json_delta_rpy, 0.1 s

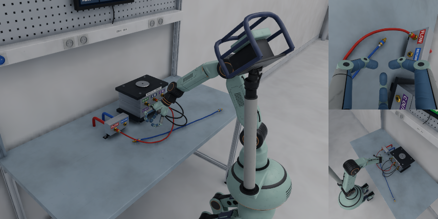R 523 135 105, 39 44 -81, 92 -26 30, 26, tips 0 -21 133, 18 11 133, -18 11 133. Base. Camera -280 1257 1009, 46 -73 -51, -83 -55 4

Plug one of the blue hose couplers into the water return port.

{"arm": {"position": {"x": 1.0, "y": 10.3, "z": -11.5}, "rotation": {"roll": -0.2, "pitch": 0.5, "yaw": 3.1}}}
